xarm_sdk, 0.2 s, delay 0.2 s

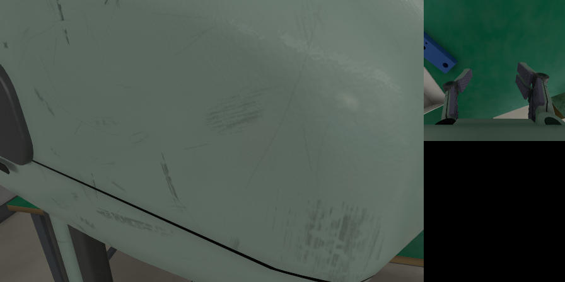R 783 -321 140, 0 0 -100, -16 -99 0, 88. Base. Camera -267 -175 552, 75 54 -38, 56 -82 -5
arm.set_servo_cartesian([783.1, -321.2, 140.4, 179.9, -0.1, -9.2])
arm.set_gripper_position(622)
base.move(0.0, 0.0, 0.0)

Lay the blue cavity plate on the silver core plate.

arm.set_servo_cartesian([816.9, -219.7, 105.2, 180.0, -0.2, 16.3])
base.move(-0.1, 0.1, 0.0)
